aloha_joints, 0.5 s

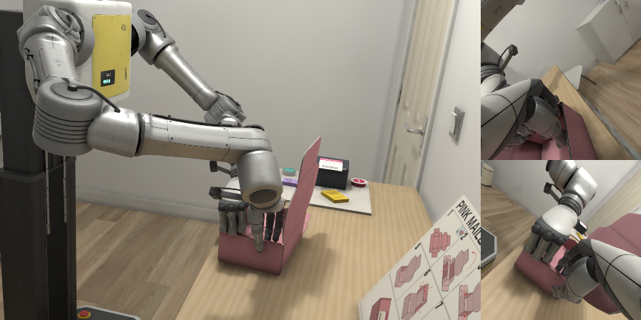R joints 48 63 -55 90 117 -58 -70, 617 -282 78, 5 14 -99, 2 99 14, 25, tips 15 30 134, 25 72 136, 7 71 135, -11 71 131. L joints 54 6 -68 85 52 -46 -13, 546 -256 49, 15 -18 -97, 3 98 -18, 0, tips 14 -20 134, 20 -36 77, 5 -36 78, -11 -35 72. Torso joints 811. Base. Camera 753 -1254 559, -19 94 -30, 97 23 9
[0.944, 0.110, -1.186, 1.481, 0.916, -0.797, -0.219, 0.00, 0.014, -0.020, 0.134, 0.020, -0.036, 0.077, 0.005, -0.036, 0.078, -0.011, -0.035, 0.072, 0.832, 1.092, -0.954, 1.577, 2.035, -1.006, -1.216, 0.25, 0.015, 0.030, 0.134, 0.025, 0.072, 0.136, 0.007, 0.071, 0.135, -0.011, 0.071, 0.131, 0.811, 0.000, 0.000, 0.000]

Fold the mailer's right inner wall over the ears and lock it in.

[0.935, 0.100, -1.202, 1.442, 0.922, -0.788, -0.238, 0.05, 0.014, -0.021, 0.134, 0.022, -0.042, 0.080, 0.006, -0.044, 0.080, -0.011, -0.036, 0.073, 0.826, 1.082, -0.954, 1.560, 2.032, -1.008, -1.229, 0.23, 0.015, 0.031, 0.134, 0.025, 0.070, 0.136, 0.007, 0.071, 0.135, -0.011, 0.071, 0.131, 0.810, 0.000, 0.000, 0.000]
